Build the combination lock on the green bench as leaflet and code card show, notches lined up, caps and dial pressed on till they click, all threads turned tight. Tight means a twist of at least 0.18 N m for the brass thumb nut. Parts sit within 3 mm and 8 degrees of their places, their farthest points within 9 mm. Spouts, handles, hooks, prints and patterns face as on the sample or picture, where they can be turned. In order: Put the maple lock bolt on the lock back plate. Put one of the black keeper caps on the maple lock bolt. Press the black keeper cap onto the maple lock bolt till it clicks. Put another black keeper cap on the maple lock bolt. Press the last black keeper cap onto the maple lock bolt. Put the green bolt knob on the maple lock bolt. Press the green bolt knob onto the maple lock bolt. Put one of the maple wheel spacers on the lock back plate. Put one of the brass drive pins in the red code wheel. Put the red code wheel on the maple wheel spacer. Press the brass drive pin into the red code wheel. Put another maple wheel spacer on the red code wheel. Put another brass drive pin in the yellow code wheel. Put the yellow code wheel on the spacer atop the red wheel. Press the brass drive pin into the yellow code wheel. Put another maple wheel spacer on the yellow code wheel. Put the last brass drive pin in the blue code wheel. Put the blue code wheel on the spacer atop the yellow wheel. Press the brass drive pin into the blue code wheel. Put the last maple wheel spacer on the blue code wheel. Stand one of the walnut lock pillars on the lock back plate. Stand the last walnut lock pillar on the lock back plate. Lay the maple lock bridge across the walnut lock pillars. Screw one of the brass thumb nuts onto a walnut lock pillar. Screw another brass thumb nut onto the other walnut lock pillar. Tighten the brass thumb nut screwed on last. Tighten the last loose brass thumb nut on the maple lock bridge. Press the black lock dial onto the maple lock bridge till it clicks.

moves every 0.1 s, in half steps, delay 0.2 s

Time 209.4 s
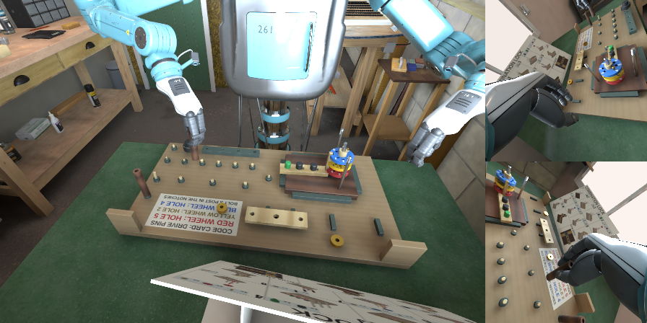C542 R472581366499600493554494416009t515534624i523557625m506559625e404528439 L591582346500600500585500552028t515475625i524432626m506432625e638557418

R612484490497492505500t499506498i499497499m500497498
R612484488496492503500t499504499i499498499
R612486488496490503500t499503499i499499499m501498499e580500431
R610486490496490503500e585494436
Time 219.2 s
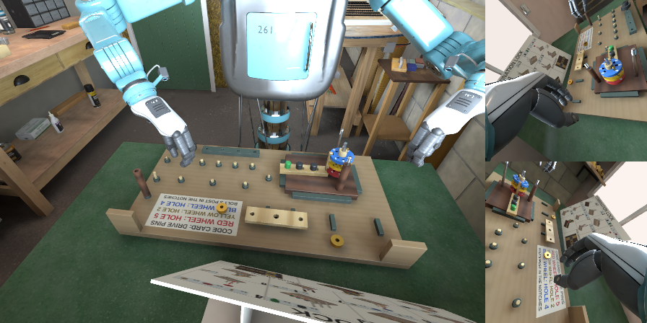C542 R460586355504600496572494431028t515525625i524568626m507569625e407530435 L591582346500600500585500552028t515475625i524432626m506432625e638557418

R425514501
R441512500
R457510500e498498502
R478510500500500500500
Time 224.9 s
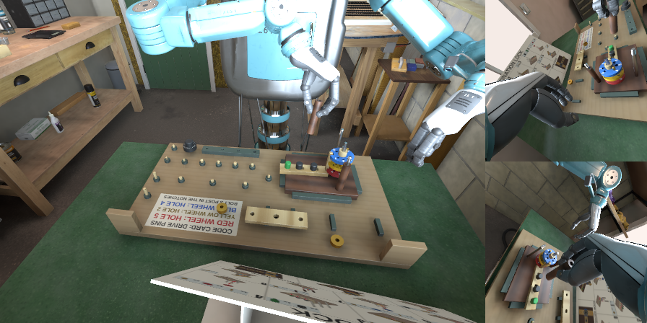C542 R545572380497599483586495450008t515536624i524558625m506559625e449531403 L591582346500600500585500552028t515475625i524432626m506432625e638557418

R567496517496496501500
R549498511496496501500
R530500508
R513504504
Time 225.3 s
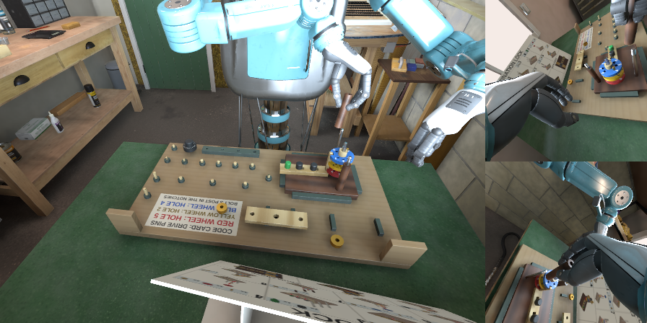C542 R561571384496598481588494453008t515536624i524558625m506559625e467530400 L591582346500600500585500552028t515475625i524432626m506432625e638557418

R502506500
R500504500
R500502500
hold
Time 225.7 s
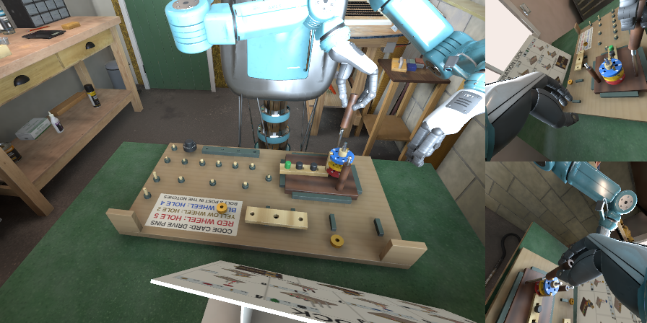C542 R564572384496598480588494454008t515536624i524558625m506559625e471530400 L591582346500600500585500552028t515475625i524432626m506432625e638557419

hold
R498504500500500498500
R494506501499500494500
hold
hold
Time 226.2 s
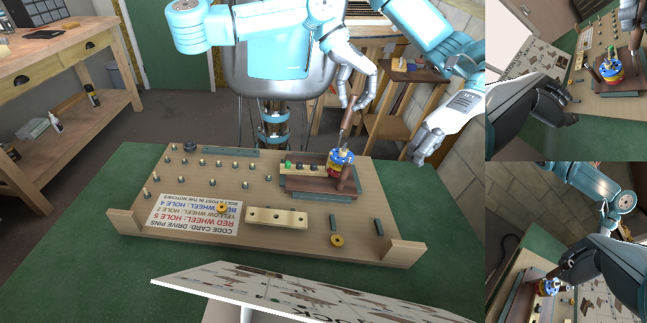C542 R564572384497598480588493454008t515536624i524558625m506559625e471531400 L591582346500600500585500552028t515475625i524432626m506432625e638557419

R500504500
R500508500
R500506498
R497504495
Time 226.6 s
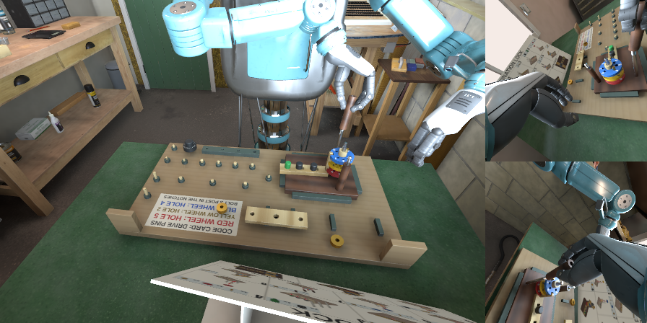C542 R563573384499598479588491454008t515536624i524558625m506559625e469532401 L591582346500600500585500552028t515475625i524432626m506432625e638557419

R496502493505500497500
R496502493513500493500
R494502489518500490500
R493504485522500489500
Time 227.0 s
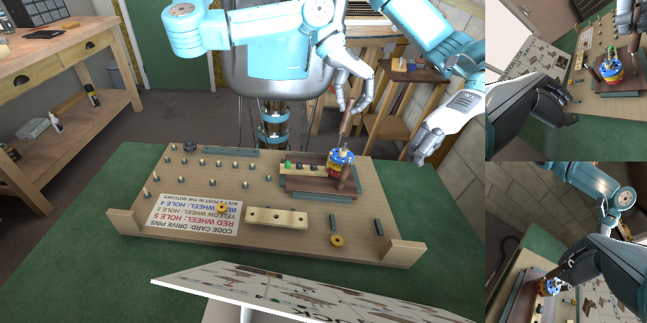C542 R563574383500598482588491454008t515536624i524558625m506559625e468533401 L591582346500600500585500552028t515475625i524432626m506432625e638557419

R494504489517500493500
hold
hold
hold
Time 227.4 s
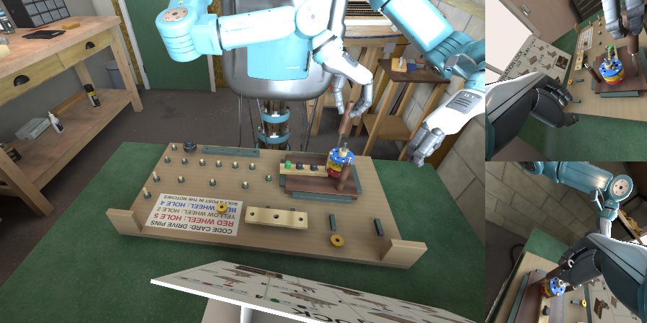C542 R562575382506600495588492453008t515536624i524558625m506559625e465535401 L591582346500600500585500552028t515475625i524432626m506432625e638557419

R500504500502500500500
R500510498504500499500
R500518498
R500528498
R500540498
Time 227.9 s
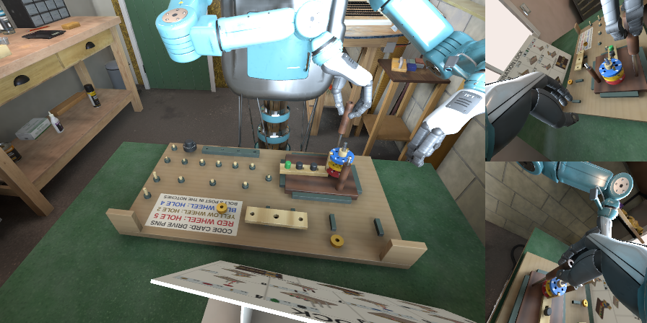C542 R562576382507600496588492452008t515536624i524558625m506559625e465535402 L591582346500600500585500552028t515475625i524432626m506432625e638557419

R500552500e498522509
R500560500e500526510
R500562500e500530512
R500560500e500532512
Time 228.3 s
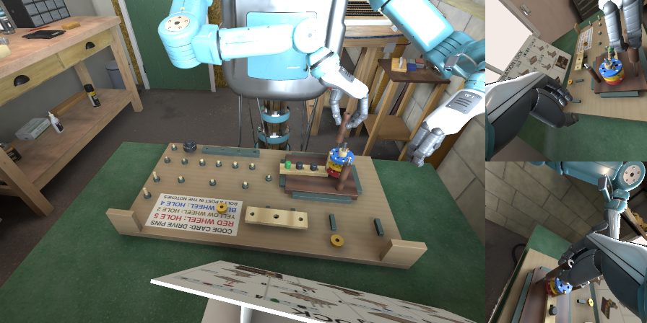C542 R562584381507600497588493452008t515536624i524558625m506559625e465539403 L591582346500600500585500552028t515475625i524432626m506432625e638557419

R500556502t501514495e502528512
R500544502
R500528500
R500514500
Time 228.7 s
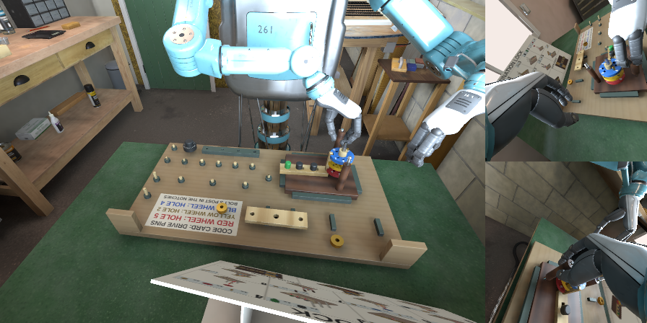C542 R562597381507600497588493452008t515536624i524558625m506559625e465546406 L591582346500600500585500552028t515475625i524432626m506432625e638557419

R500506500
hold
R500504498500500500500
hold
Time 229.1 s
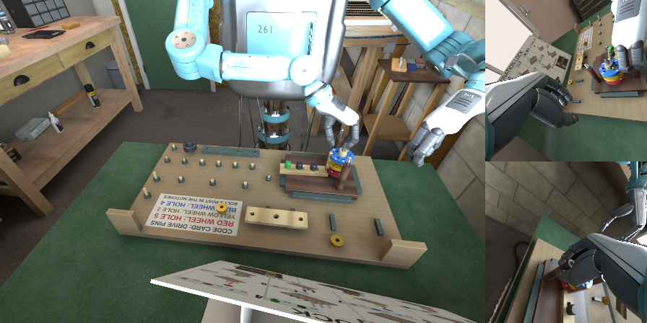C542 R562600382507600496588492453008t514536624i524558624m506559625e466548406 L591582347500600500585500552028t515475625i524432626m506432625e638557419

Rt502516495i498491497
Rt502512496i498493498m500495498
Rt501504499i499498499m500498499
Rt500499500i500501500m500501500
Rt500499500i500501500
Rt500498500i500502500m500502500
Rt500498500i500502500m500503500
Rt500494500i500506500m500506500
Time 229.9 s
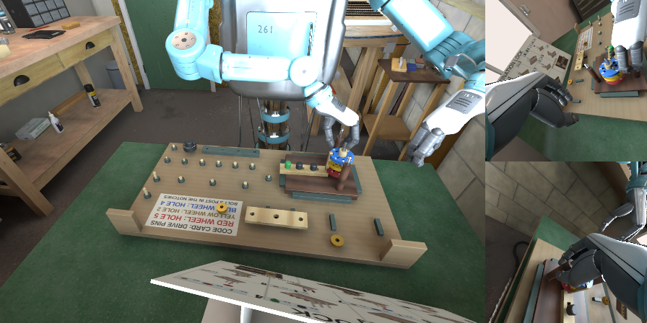C542 R562601381507600496588492453012t514533624i524559625m506560625e466548406 L591582346500600500585500552028t515475625i524432626m506432625e638557419

Rt501493500i500508500m500507500
Ri500506500
hold
Ri500501501m501501501
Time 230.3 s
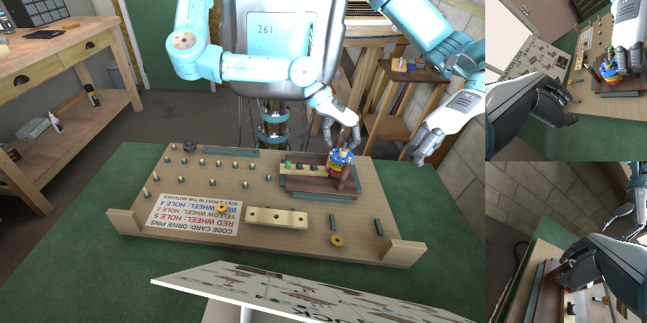C542 R562601381507600496588492453022t514528624i524565625m506565625e466548407 L591582346500600500585500552028t515475625i524432626m506432625e638557419

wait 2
R500484500t500494500i500506500m500506500
R500468500t500488501i500512500m500512500
R500456500
R500452502
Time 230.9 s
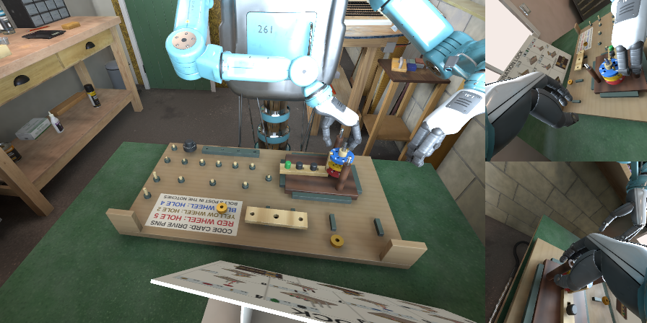C542 R562600381507600496588492453028t515525624i524568626m506569626e465547406 L591582346500600500585500552028t515475625i524432626m506432625e638557419

R500446500t500497500
R495444495500504500500
R482452481500514500500
R467466466502526502500
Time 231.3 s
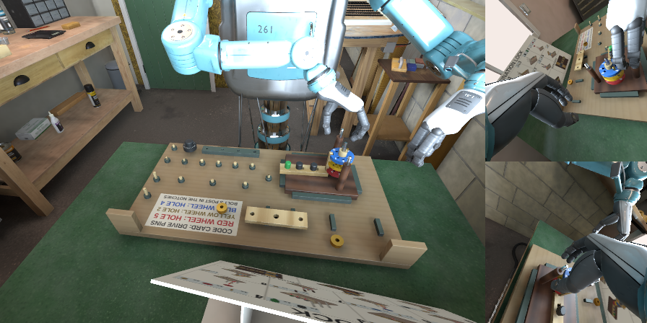C542 R562591382507600496588492453051t515514625i524580626m507580626e465543404 L591582346500600500585500552028t515475625i524432626m506432625e638557419

R458486453502534502500e479488498
R453502450500536502500
R453512448500538502500
R453518450500538502500
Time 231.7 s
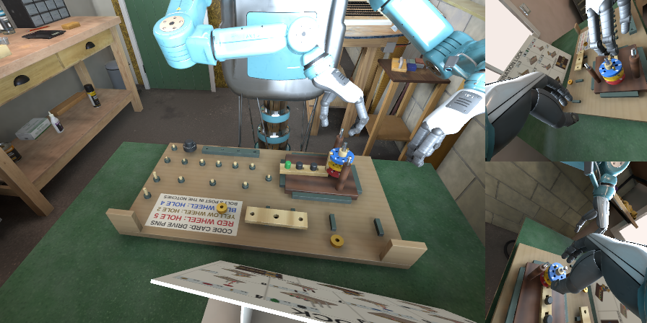C542 R556582375506600496579493439052t515514625i524580626m507580626e461539403 L591582346500600500585500552028t515475625i524432626m506432625e638557419

R453522450500538502500
R451524449502538502500
R451526449502536502500
R453528450500536502500
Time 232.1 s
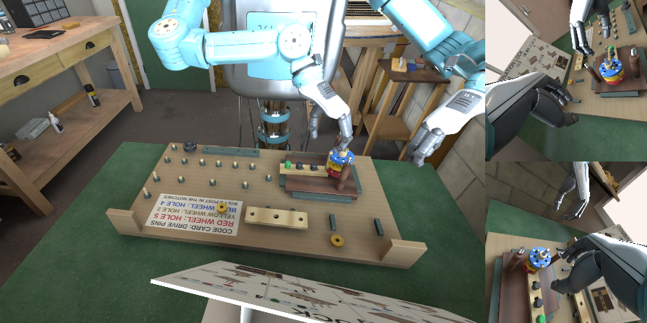C542 R546585364504600496559494419052t515514625i524580626m507580626e458541404 L591582346500600500585500552028t515475625i524432626m506432625e637557419

R453530450500538502500e500506502
R453532450502538502500
R453534448502536502500
R453538450500536502500
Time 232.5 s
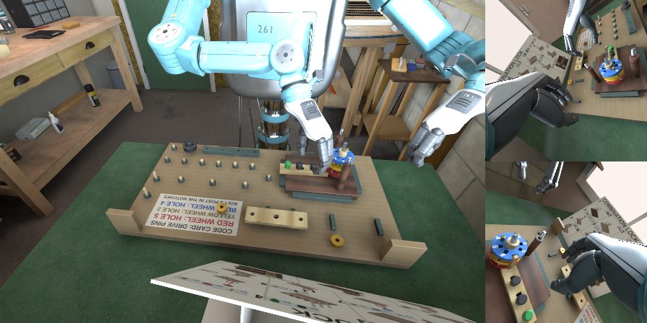C542 R535591353502600497534496406052t515514625i524580626m506580626e457543405 L591582346500600500585500552028t515475625i524432626m506432625e637557419

R453538450500538500500
R454540452500536500500
R459542457500532500500
R466540464500528500500
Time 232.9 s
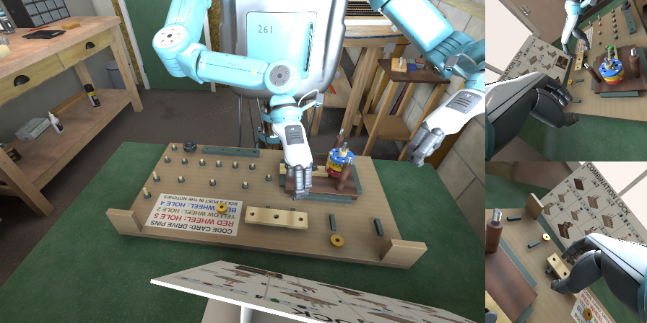C542 R525599343500600498507498400052t515514625i524580626m506580626e460546406 L591582346500600500585500552028t515475625i524432626m506432625e638557419

R474536473500520502500
R484532483500512500500
R492520491500506500500
hold
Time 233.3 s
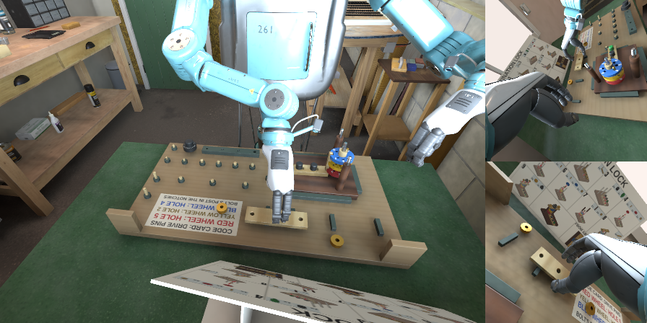C542 R517608335500600499487499401052t515514625i524580626m506580626e465549407 L591582346500600500585500552028t515475625i524432626m506432625e638557419

hold
hold
R500510500
R502518498
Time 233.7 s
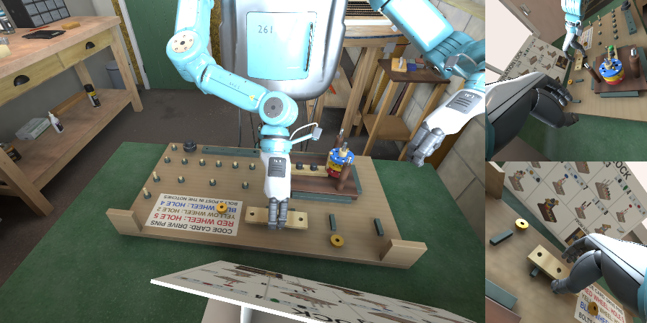C542 R516610334500600499484499401052t515514625i524580626m507580626e466549407 L591582346500600500585500552028t515475625i524432626m506432625e638557419

R502522500
R500518500498500500500
R500510500
hold
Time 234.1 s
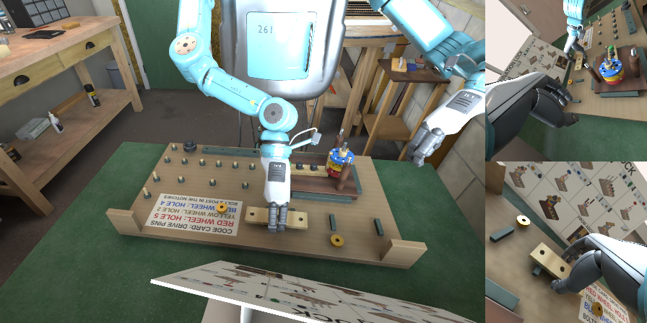C542 R517614334499600499484499401052t515514625i524580626m506580626e468550408 L591582346500600500585500552028t515475625i524432626m506432625e638557419

hold
Rt500504500i500497500m500497500
Rt500506500i500495500m500491500
Ri500495500m500495500
Rt500505500i500494500m500494500
Rt500505500i500494500m500496500
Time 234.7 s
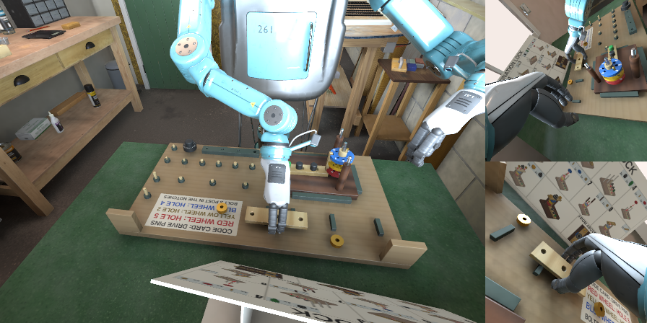C542 R517614334499600498484498401046t515516625i524578626m506577626e468551408 L591582346500600500585500552028t515475625i524432626m506432625e638557419

Rt500501500i500498500m500499500
Rt501512498i500495499m500495498
Rt502523493i499490497m499490496
R500498500t502527492i499488497m499488496
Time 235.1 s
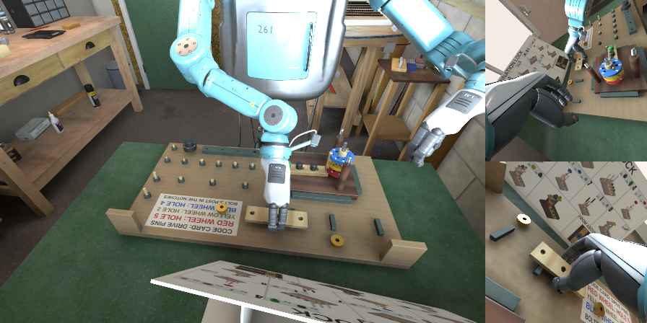C542 R517614334499600498484498401038t515520625i524572626m506572626e468551408 L591582346500600500585500552028t515475625i524432626m506432625e638557419

R500482500t502523493i499489497e493488493
R500464500i499487497m500487496e486480491
R500442500t501522494
R503428504502496500500t501521495i499488498m500488497
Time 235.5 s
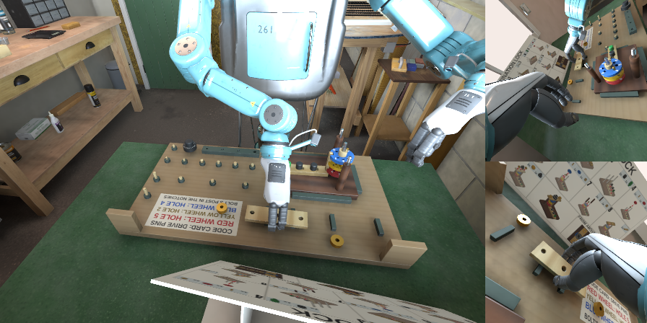C542 R517613334499600498484498401034t515523624i524572625m506572625e467550408 L591582346500600500585500552028t515475625i524432626m506432625e638557419

R515418511502486500500m500489497
R528420519502474500500t502520495i499490498m499490497
R534436526504464499500t501518496i499492498m499491497
R536452527504462501500t501515497i499493499m499492498e484474491
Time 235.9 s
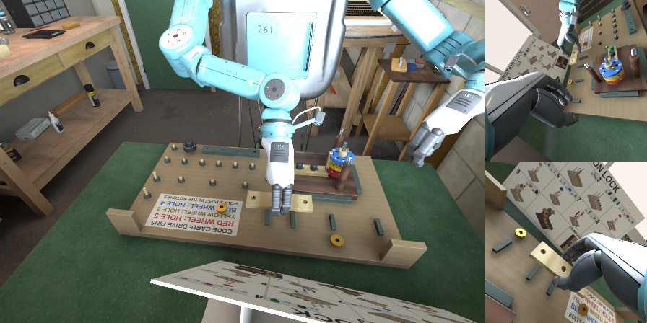C542 R518599335500600498489498401034t515522624i524571625m507571625e463545405 L591582346500600500585500552028t515475625i524432626m506432625e638557419

R538466529504462501500t501514497m500493498e489478494
R540472529504460499500t501513497i499494498e495482495
R540476529504460499500i499494498m500494498
R538480529502462502500t501512498i499494499
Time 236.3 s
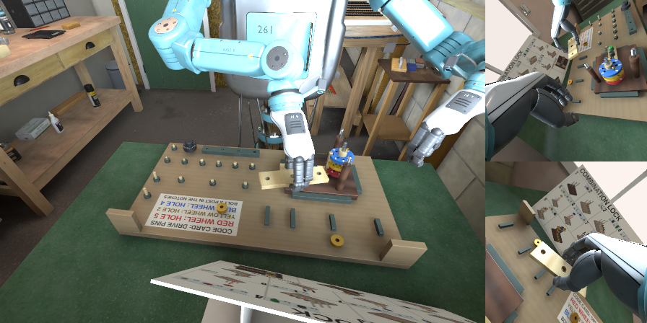C542 R525588340499600501516501401035t515521624i524571626m506571625e459540403 L591582346500600500585500552028t515475625i524432626m506432625e638557418

R538482529502462502500t502516497i499493499m500492498
R538484529504460501500t502521495i499490498m500490497
R538486529504460501500
R538488529502462502500t502520495
